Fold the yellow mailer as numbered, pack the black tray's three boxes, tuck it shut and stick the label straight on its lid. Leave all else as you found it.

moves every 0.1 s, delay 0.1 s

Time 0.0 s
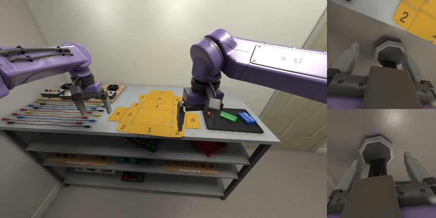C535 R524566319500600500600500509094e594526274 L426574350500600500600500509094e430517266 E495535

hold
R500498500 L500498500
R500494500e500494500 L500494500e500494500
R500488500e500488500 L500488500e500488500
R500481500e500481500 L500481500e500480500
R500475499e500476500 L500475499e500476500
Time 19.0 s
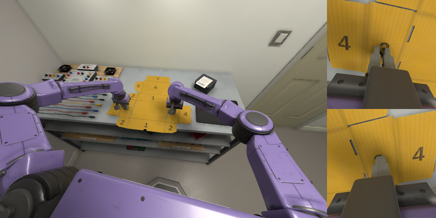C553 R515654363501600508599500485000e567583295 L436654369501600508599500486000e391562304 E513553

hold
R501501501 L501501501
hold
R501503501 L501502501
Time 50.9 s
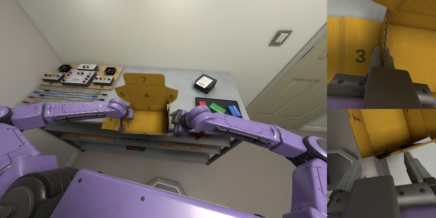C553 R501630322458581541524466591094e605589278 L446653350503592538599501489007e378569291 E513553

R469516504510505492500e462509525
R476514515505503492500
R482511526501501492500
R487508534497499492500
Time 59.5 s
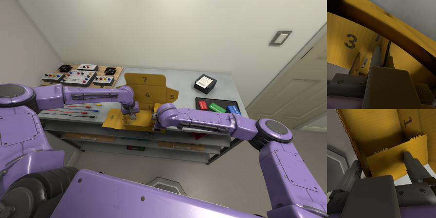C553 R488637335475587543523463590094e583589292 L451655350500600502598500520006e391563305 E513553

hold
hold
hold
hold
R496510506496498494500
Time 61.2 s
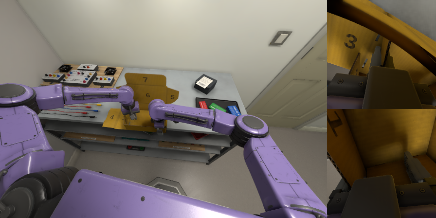C553 R497653336505598518505482598094e571588295 L451655350500600502598499520006e391563305 E513553

R515506503
R510511503
R510515503
R509517503
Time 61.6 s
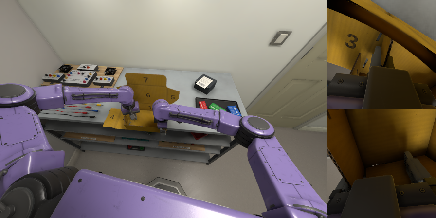C553 R499654336505598518503481598094e573589295 L452655350501600502598499520006e391563306 E513553

R509518503 L494514501
hold
hold
hold
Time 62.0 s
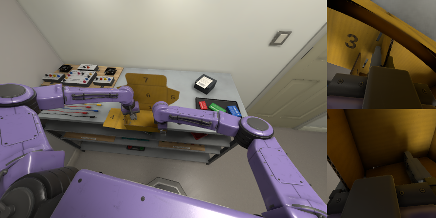C553 R499656336505598520503480598094e573589295 L452655350501600502598499520006e391563306 E513553

R509513503
R509515503
R509517503
R509518503
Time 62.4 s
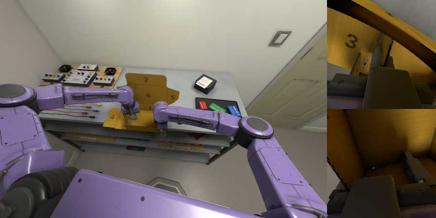C553 R499656336505598519503480598094e573589295 L452655351501600502598499520006e391563306 E513553

R508518503
hold
hold
R500508503e495504500 L497514501
R491500503497506499500e487501502 L499514500
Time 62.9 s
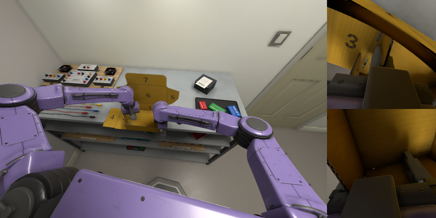C553 R498656336505598519503481598094e572590295 L452655351501600502598499520006e391563306 E513553

R477496505492506502500e474501504
R465496506487505505500e465501504
R469505505488503505500e470506501
R483515503492502503500e480511498 L499514500499500499514
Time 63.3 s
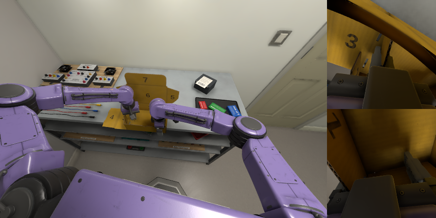C553 R491655336502600509508491599094e563590295 L452655350500600502598500520006e391563305 E513553

R495518502e490510498 L500514500
L499514500
hold
L497512501
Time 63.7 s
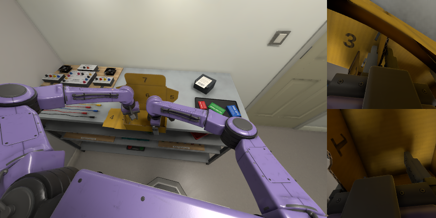C553 R488656337501600508510492599093e561591296 L451655351500600502598499520020e390563306 E513553

L498504504
R498516502494499501500 L501496506500501500530
L504490508503506498500
L508487508508512495500e489501490
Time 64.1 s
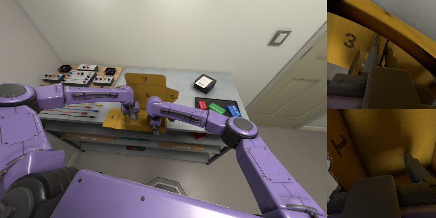C553 R488656337501600509510491599093e562591295 L452654351500600502598499520020e390562306 E513553

L510488507510516493500e484505486
L511489507512518493500
R499516500 L513490509513517492500
L515492511514514492500
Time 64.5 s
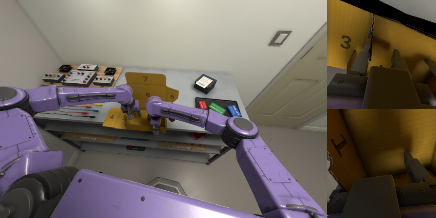C553 R489656337501600509510491599093e562591296 L456649352510598515599490499050e386564301 E513553

L518493515516508491500
L520495519517503490500
L522497526517499489500
L521498530516497489500
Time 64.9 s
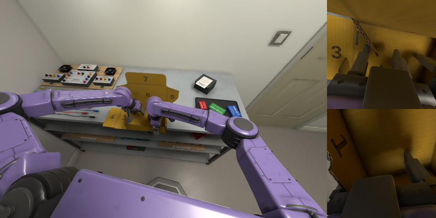C553 R489656337501600509510491599093e562591295 L463646357522592533598481489050e384566299 E513553

L515500524511498492500
L508502515506499496500
hold
hold
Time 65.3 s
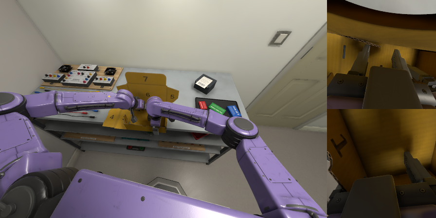C553 R489656337501600509510491599093e562591295 L467645362527587542596475489050e385566301 E513553

hold
L497502503499500500500
L490496494493502504500
L480490484487503507500
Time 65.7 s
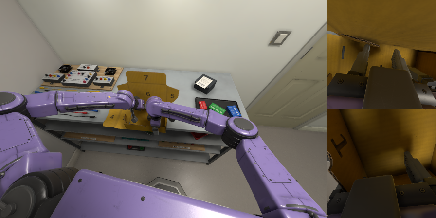C553 R488656337501600509510491599093e562591295 L466645361526587541596476489050e384566300 E513553

L471481478485504506500
L462476479485504503500
R499516500 L454473483488503497500
L447475486489503493460
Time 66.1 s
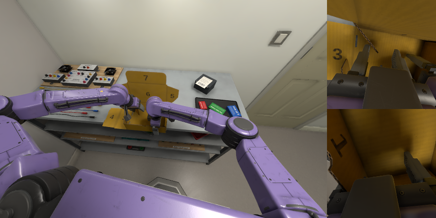C553 R488656337501600509510491599093e562591295 L457638355523593528597479489050e377565290 E513553

L443483487490502490460
L439493487491503489468
L437502486491503489500
L436509485491503489500
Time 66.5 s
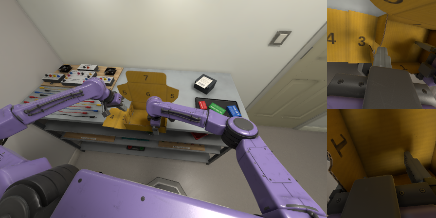C553 R488656337501600509510491599093e562591295 L438631349534592518594468489000e369576271 E513553

L437517485492502490500
L439524486494502491500e496519462
L441532486496501492500
L443537486497501493500
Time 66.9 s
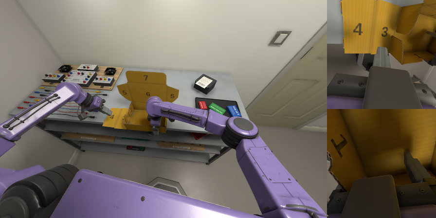C553 R489656337501600509510491599093e562591295 L418636344545589510589456489000e367583258 E513553

L444540486498500494500
L448539487498500495500
L463529491
L480517497
